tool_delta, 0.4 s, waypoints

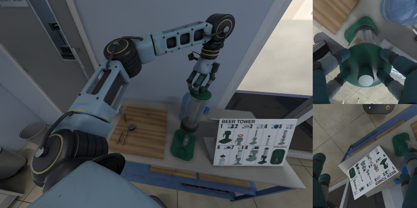R 349 95 24, 0 100 0, -75 0 66, 112, tips 19 -66 131, 19 66 131, -19 66 131, -19 -66 131. L 190 264 398, 0 100 0, 85 0 53, 43, tips 19 30 131, 19 -29 131, -19 -31 130, -19 27 130. Base. Head 41 42. Camera 708, 0 68 74, 100 0 0

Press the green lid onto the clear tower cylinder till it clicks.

R498500501 L501503494500501501501t500500500i500500500m500500501r500512502 B501499500 E499500
